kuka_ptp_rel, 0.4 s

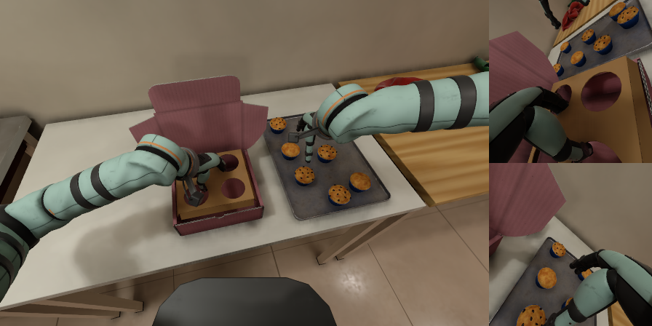R joints 90 64 -91 125 73 -82 116, 462 -149 165, 0 0 -100, 100 0 0, 81, tips 13 -10 103, 20 89 104, 5 90 105. L joints 40 43 -46 129 66 -97 68, 392 80 103, 0 1 -100, -81 58 0, 44, tips 13 -11 104, 18 -70 105, 4 -66 105. Torso joints 302. Base. Head 0 50. Camera 105 0 571, 59 0 -81, 0 -100 0

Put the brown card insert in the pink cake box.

L: PTP_REL {A1 -5.80, A2 -2.18, A3 -3.03, A4 -5.82, A5 -11.08, A6 9.07, A7 -7.21}
L: GRIP(29.1)
L: SET_thumb({thumb_x 1.7, thumb_y -0.3, thumb_z -0.1})
